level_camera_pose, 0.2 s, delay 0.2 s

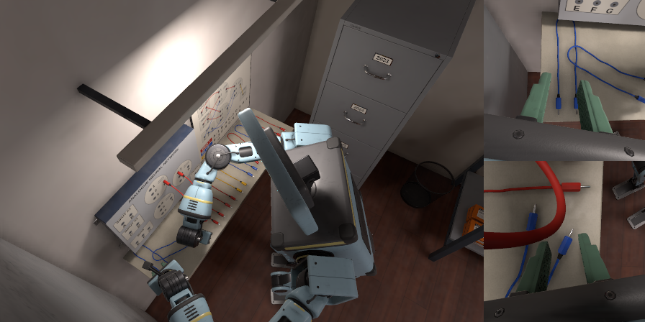R -155 1284 455, 14 91 39, 94 0 -33, 33. L -289 1158 271, -45 79 41, 69 1 73, 32. Base. Camera 1346, 1 84 54, 100 -1 0
R461821364514591539594500467033 L428790318455579541569501573032 B500500500

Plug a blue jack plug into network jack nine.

R460823364514591539594500466036 L426790318455578543569500572032
